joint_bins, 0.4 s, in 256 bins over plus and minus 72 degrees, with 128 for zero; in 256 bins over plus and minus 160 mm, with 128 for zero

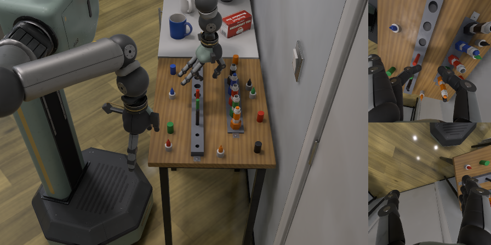R joints 139 57 -128 127 -79 23 64, 418 -301 261, 0 0 -100, 0 100 0, 126, tips 0 -75 145, 23 74 147, 0 74 147, -23 74 147. L joints 111 30 -119 107 -68 12 13, 509 161 148, 0 1 -100, 88 48 0, 33, tips 0 26 145, 23 -99 133, 0 -25 147, -23 -98 133. Torso joints 693. Base. Camera 735 -1008 1156, -18 66 -73, 97 25 -1

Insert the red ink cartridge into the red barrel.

128 128 128 128 128 128 128 255 128 128 128 128 128 128 128 128 128 128 128 128 124 125 130 135 131 122 139 69 128 128 128 128 127 127 128 128 128 128 128 128 128 128 128 128
